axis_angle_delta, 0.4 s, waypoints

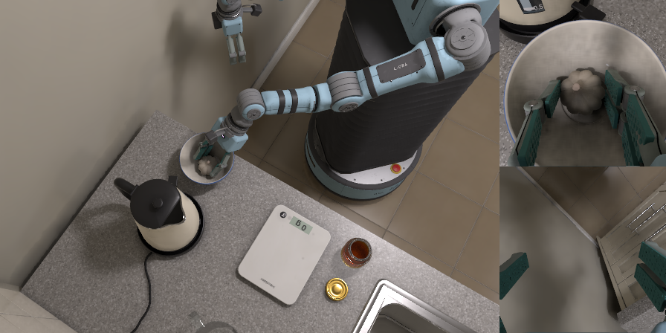R 536 -85 96, 0 0 -100, 0 100 0, 120. L 679 237 42, 58 23 -78, 38 -93 1, 53. Camera 650 716 1280, -6 -33 -94, -97 23 -2

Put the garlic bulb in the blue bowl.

right position: 0.0 0.0 0.0
left position: -0.1 0.0 0.1; gripper: 6.8
